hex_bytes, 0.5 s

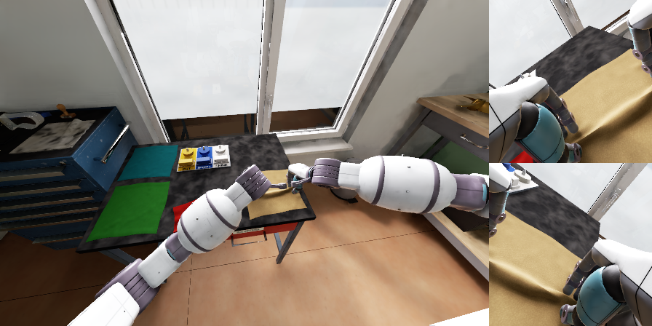R 221 606 451, 0 100 1, -15 -1 99, 16, tips 21 36 152, 30 72 155, 6 73 153. L 31 606 421, 0 100 1, 14 1 -99, 18, tips 21 -33 153, 30 -71 154, 6 -73 154. Base. Head -10 45. Camera 1426, 0 71 71, 100 0 0

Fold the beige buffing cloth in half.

80580180D800800800FFF8188C37C07FD77F7CB8007A97E57FE801817800800800FFF8156FC7A97F38B37BA80686D7D9800800800800800
